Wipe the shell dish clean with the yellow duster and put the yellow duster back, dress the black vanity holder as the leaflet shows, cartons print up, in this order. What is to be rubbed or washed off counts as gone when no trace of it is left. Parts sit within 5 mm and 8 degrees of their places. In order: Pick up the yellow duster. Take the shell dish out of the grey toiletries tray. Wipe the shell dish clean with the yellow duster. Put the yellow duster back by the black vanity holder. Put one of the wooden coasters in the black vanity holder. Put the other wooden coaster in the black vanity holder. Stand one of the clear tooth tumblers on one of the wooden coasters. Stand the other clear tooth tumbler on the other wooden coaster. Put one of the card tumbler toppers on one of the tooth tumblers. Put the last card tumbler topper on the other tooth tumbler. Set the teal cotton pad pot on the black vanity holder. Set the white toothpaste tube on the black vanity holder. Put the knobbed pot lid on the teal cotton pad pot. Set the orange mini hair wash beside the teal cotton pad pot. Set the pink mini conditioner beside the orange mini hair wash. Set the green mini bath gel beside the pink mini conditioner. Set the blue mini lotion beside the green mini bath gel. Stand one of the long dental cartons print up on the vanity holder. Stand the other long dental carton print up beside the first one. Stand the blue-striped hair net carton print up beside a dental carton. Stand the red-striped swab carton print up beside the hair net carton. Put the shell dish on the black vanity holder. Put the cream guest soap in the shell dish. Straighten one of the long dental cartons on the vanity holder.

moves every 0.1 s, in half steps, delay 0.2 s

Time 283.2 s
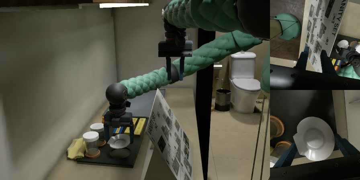C518 R478638496500600501597500477095e550590600 L532562466501600500402501521030e553497343

hold
hold
hold
hold
R503496501
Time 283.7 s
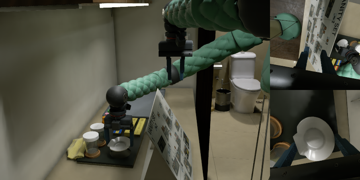C518 R478640496500600500597500477095e551591600 L533562466500600500402501521030e553497343

R503496503
hold
hold
hold
hold
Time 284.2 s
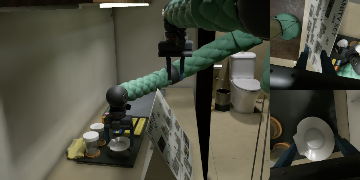C518 R478640496500600500597500477095e551591600 L533562466501600500402501521030e553497343

R502502499
R502506499
R503508501
R503508501
R503508501502502499500
R504506499
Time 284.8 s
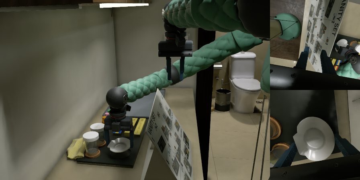C518 R478642496500600500597500477095e551592600 L532562466501600500402501521030e553497343

R504506499
R502508499
R503506501
R503504501
R501502502
